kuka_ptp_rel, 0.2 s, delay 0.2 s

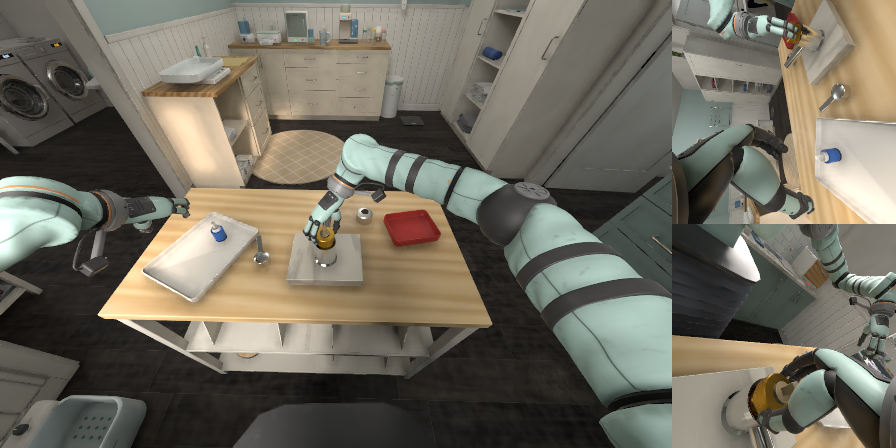R joints 89 28 -73 62 149 -90 -52, 512 22 928, -1 1 -100, -55 83 2, 42, tips 14 12 105, 18 67 106, 3 66 106. L joints 19 82 -3 124 81 -68 3, 493 361 1002, 43 38 -82, -66 75 0, 59, tips 13 -3 105, 18 -75 105, 4 -75 105. Torso joints 229. Camera 154 2 1353, 68 -1 -73, -1 -100 0

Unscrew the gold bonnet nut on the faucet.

R: PTP_REL {A1 -2.73, A2 4.77, A3 1.49, A4 9.18, A5 -8.79, A6 11.86, A7 10.30}
R: GRIP(48.4)
R: SET_thumb({thumb_x 0.1, thumb_y -3.3, thumb_z 0.1})
R: SET_index({index_x 0.1, index_y 2.1, index_z 0.1})
R: SET_middle({middle_x -0.4, middle_y 1.9, middle_z 0.3})
L: PTP_REL {A1 0.11, A2 -0.05, A3 -0.12, A4 -0.04, A5 -0.03, A6 -0.04, A7 0.01}
